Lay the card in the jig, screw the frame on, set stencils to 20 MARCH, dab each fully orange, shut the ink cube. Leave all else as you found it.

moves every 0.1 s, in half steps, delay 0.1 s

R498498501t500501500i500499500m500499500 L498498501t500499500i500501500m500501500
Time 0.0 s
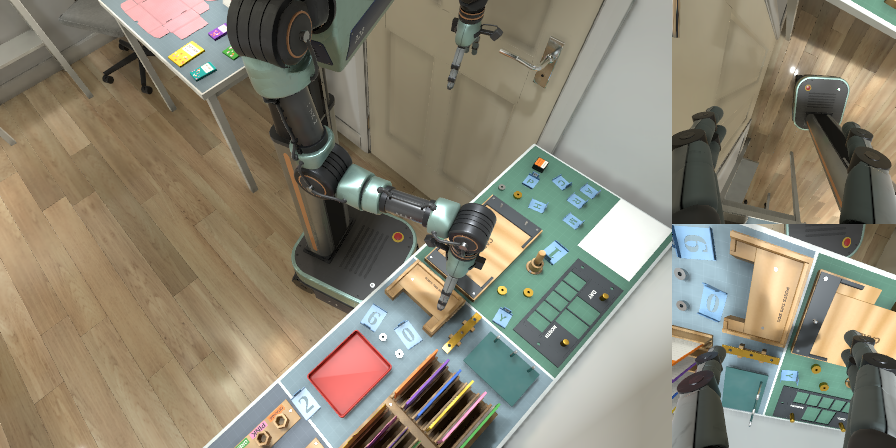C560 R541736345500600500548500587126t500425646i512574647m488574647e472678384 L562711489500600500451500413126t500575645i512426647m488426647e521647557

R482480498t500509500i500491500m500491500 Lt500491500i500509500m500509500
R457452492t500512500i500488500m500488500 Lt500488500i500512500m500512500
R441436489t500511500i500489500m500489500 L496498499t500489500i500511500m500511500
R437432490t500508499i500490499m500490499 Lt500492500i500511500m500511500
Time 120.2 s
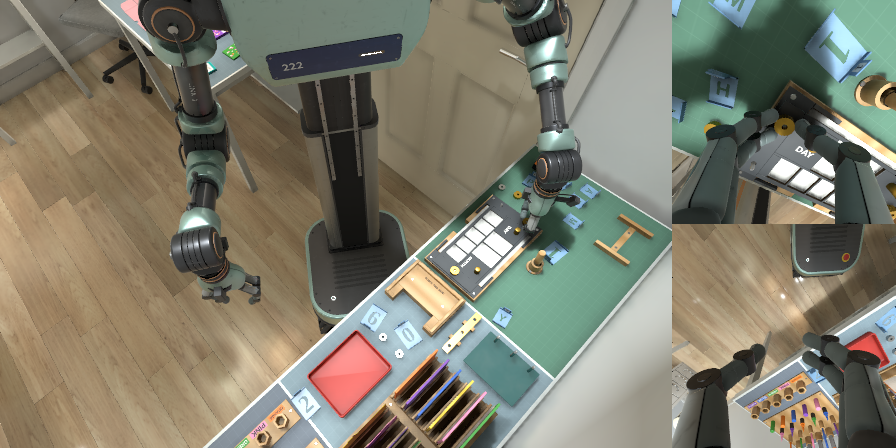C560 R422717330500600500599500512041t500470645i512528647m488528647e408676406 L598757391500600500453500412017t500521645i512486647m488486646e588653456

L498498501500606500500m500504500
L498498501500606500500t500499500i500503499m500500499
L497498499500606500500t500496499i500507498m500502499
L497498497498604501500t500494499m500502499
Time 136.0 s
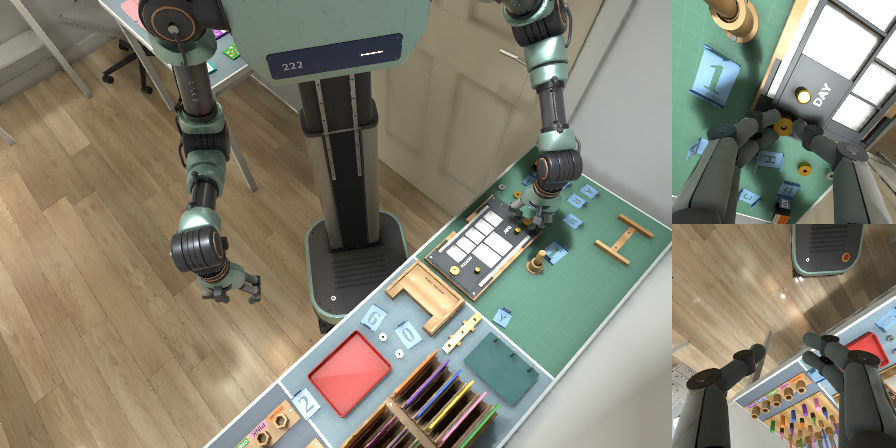C560 R422717331500600500599500512041t500470645i512528647m488528647e408676406 L598756391500600500414500550012t500517645i512488646m488488646e588653456

L500498500500550500500t500479490i500514494m500516493
L500498500500552500500t500476489i500515494m500518492
L500498500500552500500
L500498500500552500500m500517492
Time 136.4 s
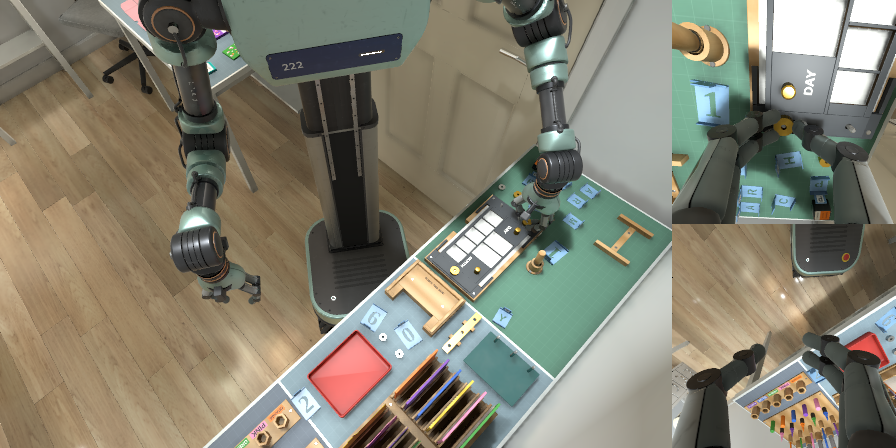C560 R422717331500600500599500512041t500470645i512528647m488528647e408676406 L598756391500600500439500579011t500517645i512488646m488488645e588653456

L500498500500550500500
L500498500500550500500
L500498500500548500500
L500498500500536500500
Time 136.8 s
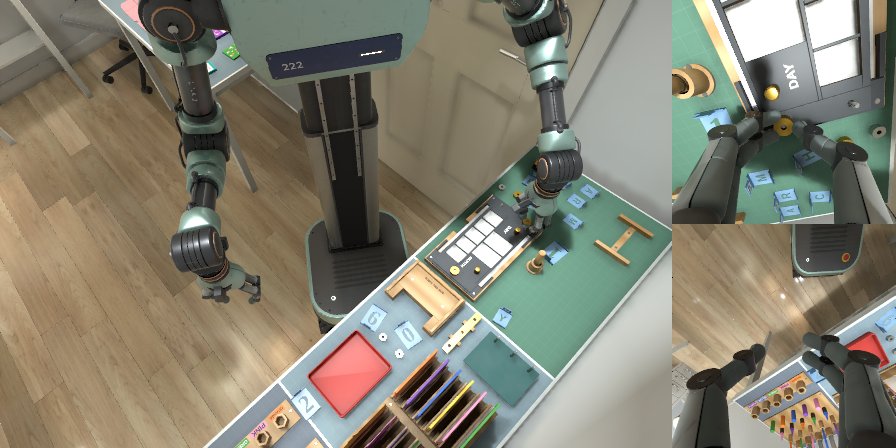C560 R422717331500600500599500512041t500470645i512528647m488528647e408676406 L598756391500600500472500596011t500517645i512488646m488488645e588653456

L500498500500524500500
L500498500500518500500
L500498500500516500500
L500498500500516500500
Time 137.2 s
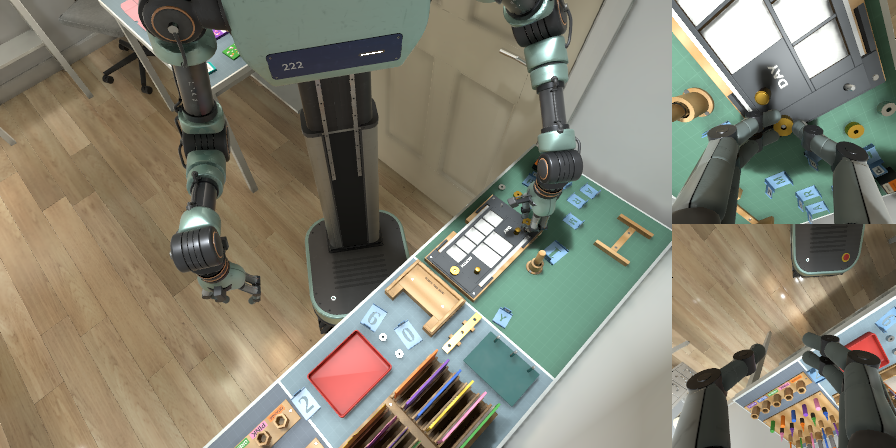C560 R422717331500600500599500512041t500470645i512528647m488528647e408676406 L598757391500600500491500600011t500517645i512488646m488488645e588653456

L500498500500520500500
L500498500499532498500
L500498500499540498500
L499498498500528500500
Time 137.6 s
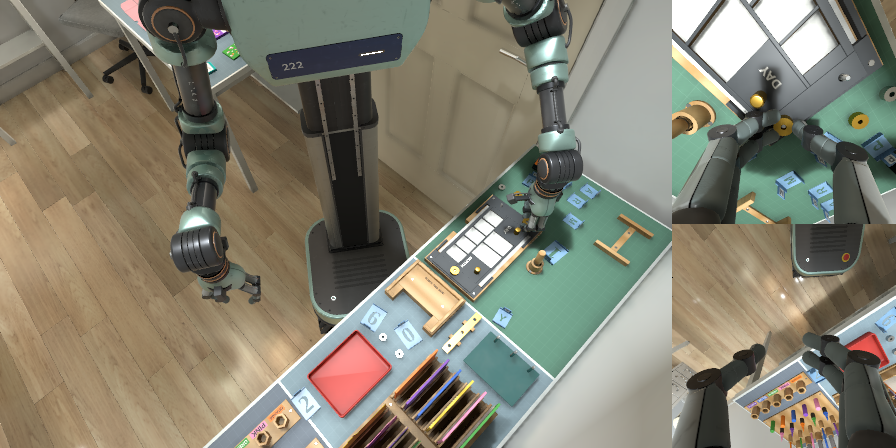C560 R422717331500600500599500512041t500470645i512528647m488528647e408676406 L598756391500600500511500599011t500517645i512488646m488488645e588653456

hold
hold
L500492500t500482492i500511495m500513494
L498488501500492500500t500494498i500504499m500505499
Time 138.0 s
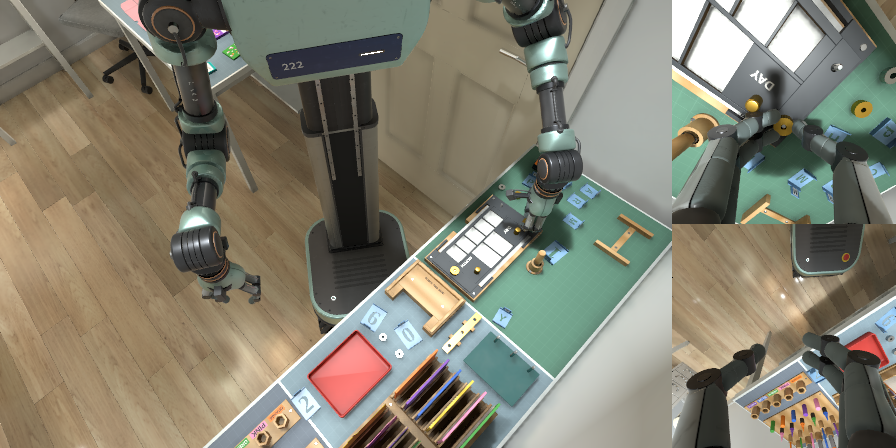C560 R422717331500600500599500512041t500470645i512528647m488528647e408676406 L598756391500600500519500598011t500517645i512488646m488488645e589653456

L497490499500456500500t500501500i500499500m500499500
L499490498500416500500t500502500i500498500m500498500
L500492500499398498500t500503499i500497499m500497499
L499496503500394500500i500497500
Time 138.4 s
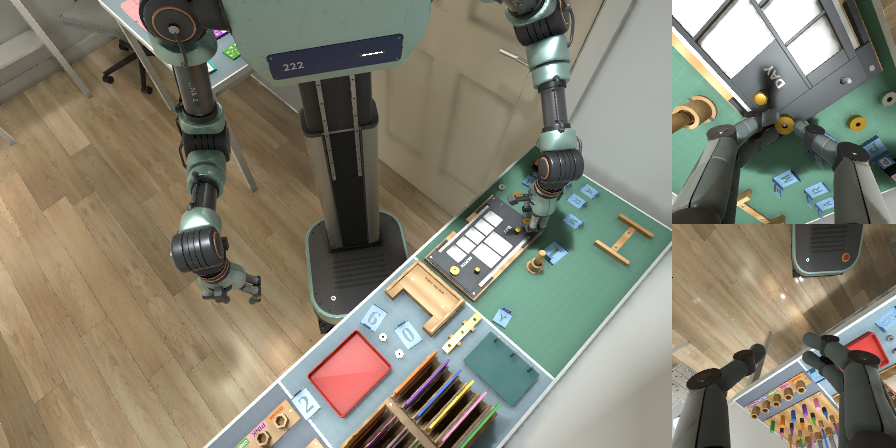C560 R422717330500600500599500512041t500470645i512528647m488528647e408676406 L598755391500600500478500598016t500520646i512486647m488486646e589652456

L497500503500392500500t500502500i500497500
L499500503500394500500t500500501i500495500m500497500
L499498503500394500500m500496501
L499498503500394500500
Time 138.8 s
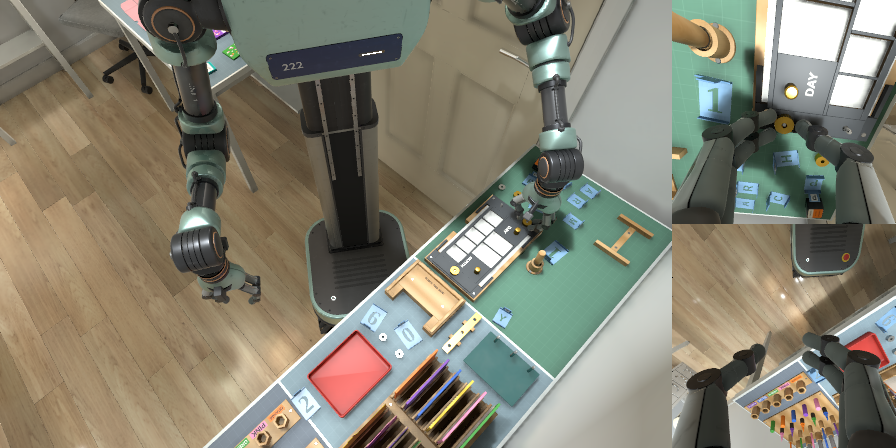C560 R422717330500600500599500512041t500470645i512528647m488528647e408676406 L598755391500600500415500552021t500522645i512482646m488483645e589652456

L499498503500394500500
L499498503500394500500
L499498503500394500500
L498500501500394500500m500499500
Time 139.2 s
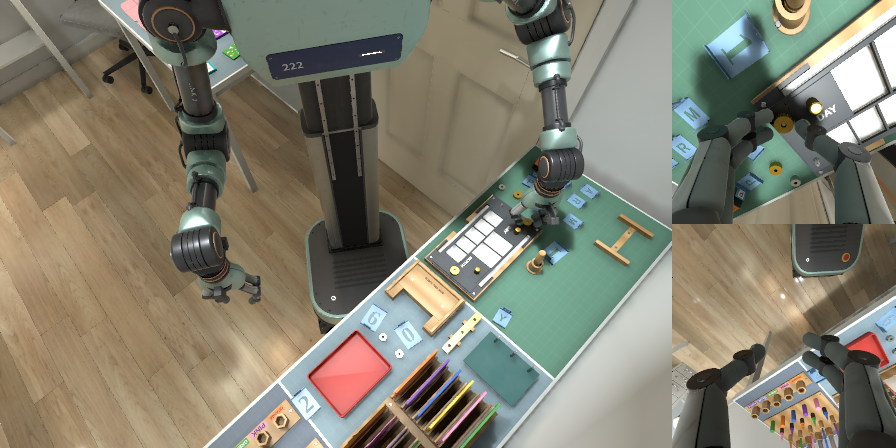C560 R422717331500600500599500512041t500470645i512528647m488528647e408676406 L598755391500600500403500476023t500521646i512480646m488481646e590652457

L500498500500394500500
L501498502500394500500
L499498503500392500500
L498498501500402500500
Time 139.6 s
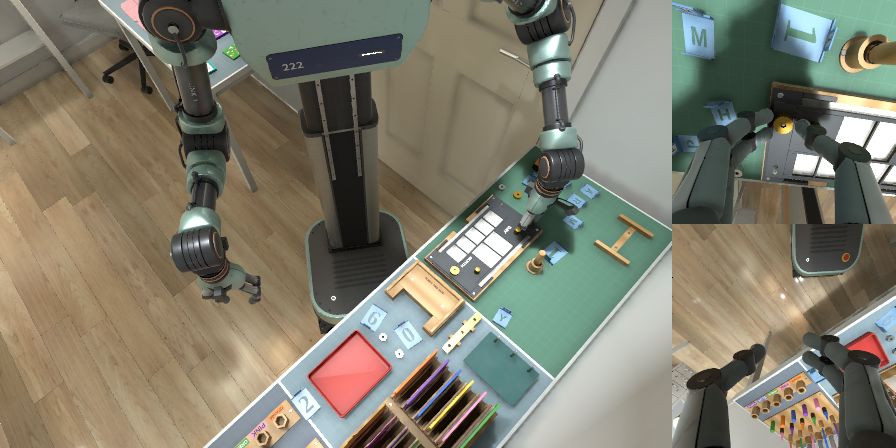C560 R422717330500600500599500512041t500470645i512528647m488528647e408676406 L598755391500600500449500414023t500521646i512480646m488480646e590652457

L498498501500438500500
hold
hold
hold
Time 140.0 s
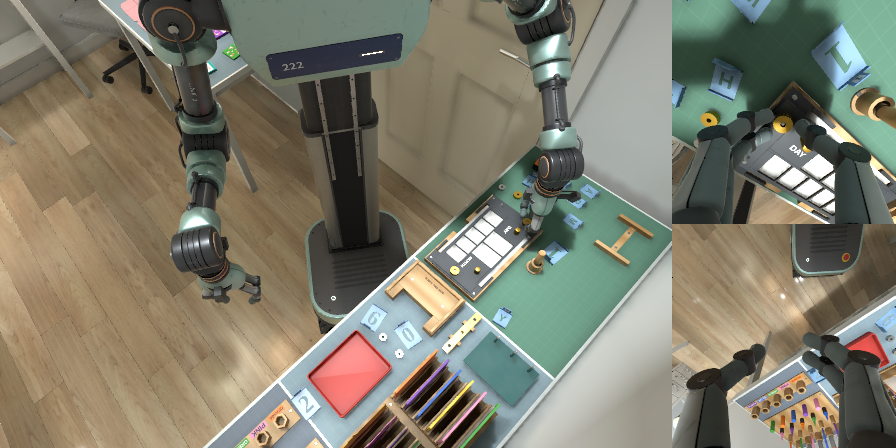C560 R422717330500600500599500512041t500470645i512528647m488528647e408676406 L598755391500600500484500401023t500521646i512480646m488480646e590652456

L499502503t500494499i500504500m500504500
L499506503
L498506501i500504500m500504500
L499502503501506497500t500501500i500504500m500504500
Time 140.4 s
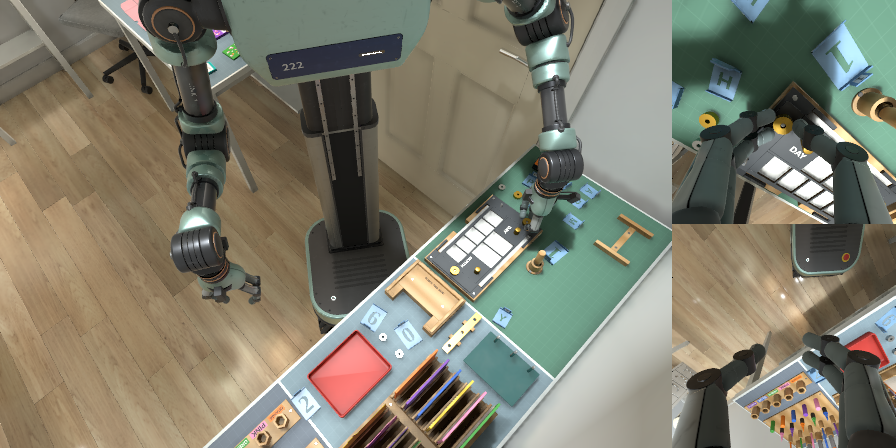C560 R422717330500600500599500512041t500470645i512528647m488528647e408676406 L598756391500600500483500401017t500517645i512483646m488483646e589653456

L499500504501544497500i500504500m500504500
L499500503500584500500i500504500m500499500
L499500503501600502500i500505500
L498498501500606500500t500491497i500505498m500506498
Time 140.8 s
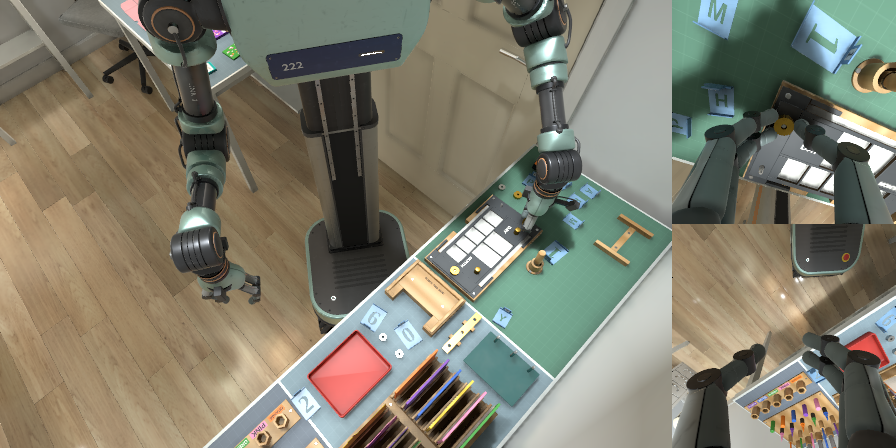C560 R422717331500600500599500512041t500470645i512528647m488528647e408676406 L598757391500600500438500422017t500520646i512486647m488484646e588653456

L498498501500606500500t500481492i500512495m500514495
L498498501500606500500t500481492i500513494m500515495
L499498503500606500500i500513494m500512495
L499498503500606500500t500484493i500511495m500511496
